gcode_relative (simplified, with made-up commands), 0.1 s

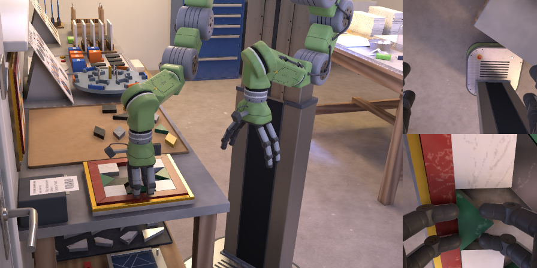R 553 20 29, 0 0 -100, -53 -85 0, 19, tips 18 -18 130, 18 17 131, -18 17 131, -18 -17 131. L 330 206 137, 0 0 -100, 0 -100 0, 126, tips 18 74 147, 18 -74 147, -18 -74 147, -18 74 147. Base. Camera 1304 841 682, -71 -59 -40, -65 76 5

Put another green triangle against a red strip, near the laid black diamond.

T1 G91 G1 X0.0 Y0.0 Z0.0 A0.0 B0.0 C0.0 S21.9
T1 M100 (thumb) 0.0 -1.0 0.2
T1 M100 (index) 0.0 1.0 0.1
T1 M100 (middle) 0.0 1.0 0.1
T1 M100 (ring) 0.0 -1.0 0.1
